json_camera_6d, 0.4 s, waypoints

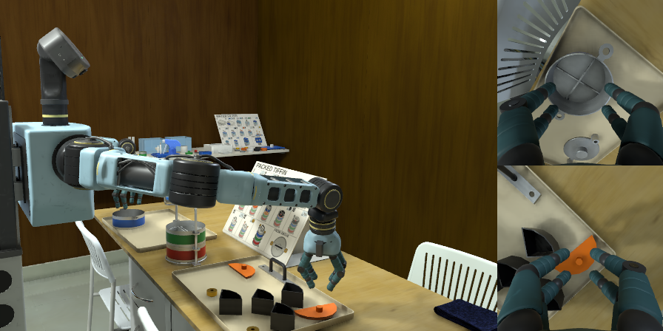R 176 274 1089, 5 95 32, 96 5 -29, 27, tips 19 -21 131, 19 21 131, -19 22 131, -19 -22 131. L -472 148 1792, -1 99 16, 41 -14 90, 66, tips 19 41 131, 19 -41 131, -19 -41 131, -19 41 131. Base. Camera 524, 1 -99 -16
{"right": {"position": [0.176, 0.274, 1.089], "rotation": [0.292, -0.315, 0.903, 0.955, 0.051, -0.291], "gripper": 0.027, "thumb": [0.019, -0.021, 0.131], "index": [0.019, 0.021, 0.131], "middle": [-0.019, 0.022, 0.131], "ring": [-0.019, -0.022, 0.131]}, "left": {"position": [-0.472, 0.148, 1.792], "rotation": [-0.910, -0.073, 0.408, 0.414, -0.138, 0.900], "gripper": 0.066, "thumb": [0.019, 0.041, 0.131], "index": [0.019, -0.041, 0.131], "middle": [-0.019, -0.041, 0.131], "ring": [-0.019, 0.041, 0.131]}, "base": [0.000, 0.000, 0.000]}

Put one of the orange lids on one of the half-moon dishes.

{"right": {"position": [0.175, 0.280, 1.093], "rotation": [0.292, -0.315, 0.903, 0.955, 0.051, -0.291], "gripper": 0.027, "thumb": [0.019, -0.021, 0.131], "index": [0.019, 0.022, 0.131], "middle": [-0.019, 0.022, 0.131], "ring": [-0.019, -0.022, 0.131]}, "left": {"position": [-0.472, 0.148, 1.792], "rotation": [-0.910, -0.072, 0.408, 0.414, -0.137, 0.900], "gripper": 0.066, "thumb": [0.019, 0.041, 0.131], "index": [0.019, -0.041, 0.131], "middle": [-0.019, -0.040, 0.131], "ring": [-0.019, 0.042, 0.131]}, "base": [0.000, 0.000, 0.000]}
